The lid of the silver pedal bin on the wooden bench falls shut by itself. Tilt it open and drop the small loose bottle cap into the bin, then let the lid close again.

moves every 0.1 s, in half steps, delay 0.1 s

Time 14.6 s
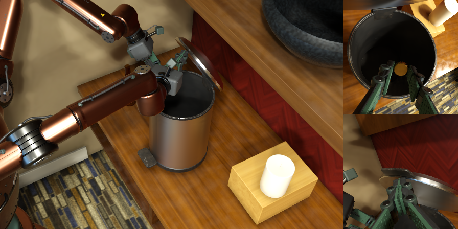C550 R518755531538517591592500462000e421733422 L502791540551583479493481402030e385703565

hold
L504512498
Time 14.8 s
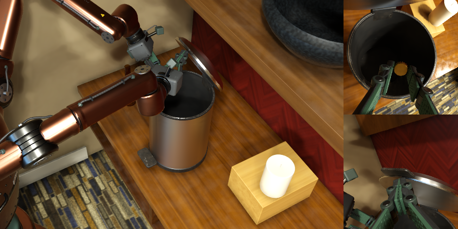C550 R518755531538517591592500462000e421733422 L502791540551583479492480402030e385703565

L510528496
L518550493
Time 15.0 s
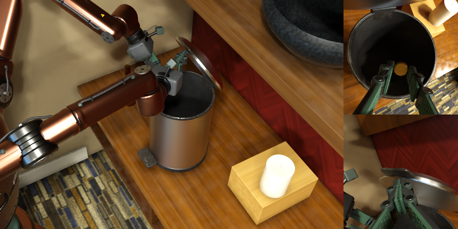C550 R518755531538517591592500462000e421733422 L502791540551583479492481402030e386704565

L525568489
L523566489
